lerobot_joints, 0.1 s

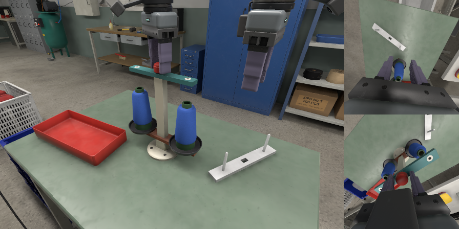R joints 11 -8 -35 83 2 -96 -111, 422 31 1030, 0 0 -100, 57 82 0, 44. L joints 7 -8 20 94 -52 -103 -66, 446 261 1037, 0 0 -100, 99 -15 0, 46. Torso joints 709. Base. Camera 832 270 1171, -76 -38 -52, -45 90 -1
{"right_j1.pos": 11.0, "right_j2.pos": -8.0, "right_j3.pos": -35.3, "right_j4.pos": 82.8, "right_j5.pos": 1.7, "right_j6.pos": -96.4, "right_j7.pos": -110.8, "right_grip.pos": 47, "left_j1.pos": 7.3, "left_j2.pos": -8.0, "left_j3.pos": 19.7, "left_j4.pos": 93.5, "left_j5.pos": -52.1, "left_j6.pos": -102.5, "left_j7.pos": -65.8, "left_grip.pos": 49, "t1.pos": 709.1, "forward.pos": 0.0, "left.pos": 0.0, "turn_left.pos": 0.0}

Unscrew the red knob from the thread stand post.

{"right_j1.pos": 11.7, "right_j2.pos": -7.3, "right_j3.pos": -38.8, "right_j4.pos": 82.6, "right_j5.pos": 13.2, "right_j6.pos": -96.3, "right_j7.pos": -92.0, "right_grip.pos": 47, "left_j1.pos": 7.3, "left_j2.pos": -8.0, "left_j3.pos": 19.7, "left_j4.pos": 93.5, "left_j5.pos": -52.1, "left_j6.pos": -102.5, "left_j7.pos": -65.8, "left_grip.pos": 49, "t1.pos": 709.1, "forward.pos": 0.0, "left.pos": -0.1, "turn_left.pos": 0.0}
